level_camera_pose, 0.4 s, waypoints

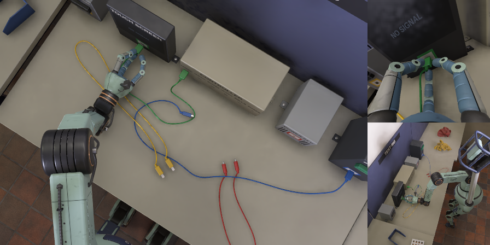R -151 1130 344, 49 10 86, 39 86 -32, 20, tips 0 -18 146, 15 9 146, -16 9 147. Base. Camera 1184, 0 99 11, 100 0 0
R462782336549510586539586468020t500500500i500500500m500500500 B500500500

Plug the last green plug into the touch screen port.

R461783337549509587539586469000t500509497i488493495m512493494
